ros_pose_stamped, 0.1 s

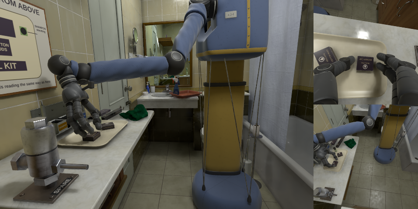R 786 -715 45, 14 45 -88, 99 -4 14, 60, tips 0 -42 176, 15 40 178, -15 41 178. Base. Camera 1367 -398 254, -97 -12 -21, -11 99 -4
pose: {position: {x: 0.7858, y: -0.7145, z: 0.0454}, orientation: {x: -0.690, y: -0.682, z: -0.215, w: 0.113}}
gripper: {position: 0.0595}
thumb: {thumb_x: 0.0000, thumb_y: -0.0417, thumb_z: 0.1765}
index: {index_x: 0.0152, index_y: 0.0397, index_z: 0.1778}
middle: {middle_x: -0.0152, middle_y: 0.0409, middle_z: 0.1782}
base: {forward: 0.0000, left: 0.0000, turn_left: 0.000}

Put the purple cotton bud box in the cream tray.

pose: {position: {x: 0.7862, y: -0.7133, z: 0.0546}, orientation: {x: -0.690, y: -0.685, z: -0.210, w: 0.101}}
gripper: {position: 0.0605}
thumb: {thumb_x: 0.0000, thumb_y: -0.0422, thumb_z: 0.1766}
index: {index_x: 0.0152, index_y: 0.0407, index_z: 0.1778}
middle: {middle_x: -0.0152, middle_y: 0.0408, middle_z: 0.1782}
